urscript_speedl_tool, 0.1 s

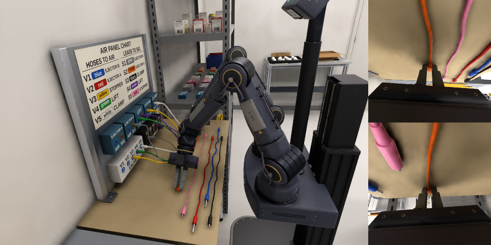R 53 575 1186, 4 71 71, -100 0 5, 11. L -64 574 672, -24 77 -59, 93 0 -37, 12. Base. Camera 1441, -3 42 91, 100 7 0

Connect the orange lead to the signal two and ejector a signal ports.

speedl(in_tool([-0.096, 0.012, -0.091, -0.05, 0.00, -0.08]), a=5) # right
rq_move(255) # right
speedl(in_tool([-0.076, 0.000, -0.095, 0.04, 0.00, 0.08]), a=5) # left
rq_move(255) # left
set_base([0.000, 0.000, 0.00])
